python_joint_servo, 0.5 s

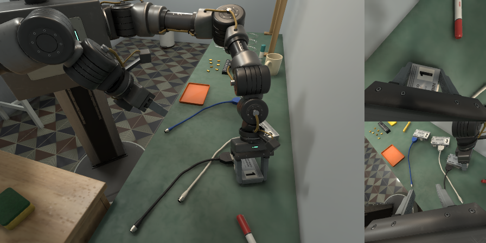R joints 95 -8 -76 78 -68 11 -105, 463 213 220, -13 60 -79, 97 24 2, 54. L joints 92 49 -112 77 -44 2 -80, 671 415 18, 41 -15 -90, -34 -94 0, 65. Torso joints 606. Camera 904 91 554, -69 31 -66, 44 90 -4
right.servo_j([1.653, -0.137, -1.318, 1.353, -1.185, 0.197, -1.825])
right.gripper.move(0.054)
left.servo_j([1.612, 0.852, -1.963, 1.338, -0.773, 0.032, -1.391])
left.gripper.move(0.065)
torso.move(0.606)

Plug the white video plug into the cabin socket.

right.servo_j([1.653, -0.137, -1.318, 1.355, -1.185, 0.196, -1.824])
left.servo_j([1.616, 0.822, -1.976, 1.299, -0.767, 0.100, -1.491])
left.gripper.move(0.055)
